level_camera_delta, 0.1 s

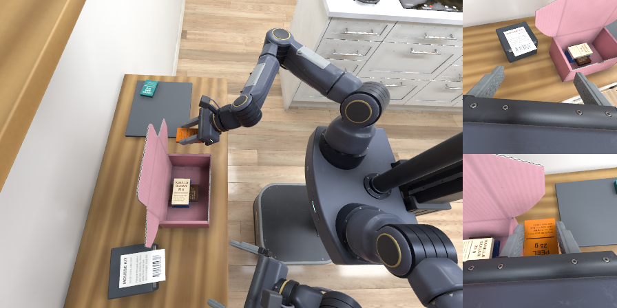R -106 628 370, -82 57 -1, -1 1 100, 49. L 26 544 -20, -76 58 30, 37 0 93, 110. Base. Camera 1614, 6 90 43, 100 -7 0

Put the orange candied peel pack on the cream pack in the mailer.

R495499444500500497492 L500500500500500500500 B500500500
